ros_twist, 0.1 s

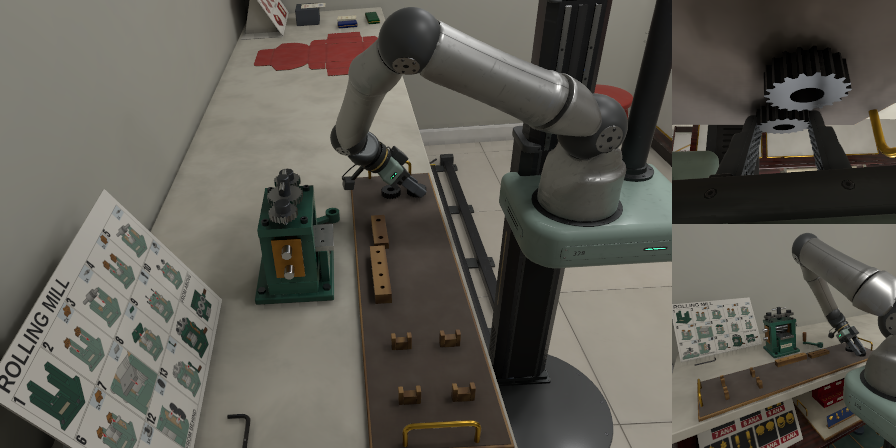R -183 -282 29, -18 68 -71, -97 -26 -1, 41. Base. Camera 973 -439 718, -83 -3 -56, 1 100 -7

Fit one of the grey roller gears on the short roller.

twist: {linear: {x: 0.053, y: -0.017, z: 0.043}, angular: {x: -0.07, y: -0.07, z: -0.09}}
gripper: {position: 0.030}
cmd_vel: {linear: {x: 0.000, y: 0.000}, angular: {z: 0.00}}
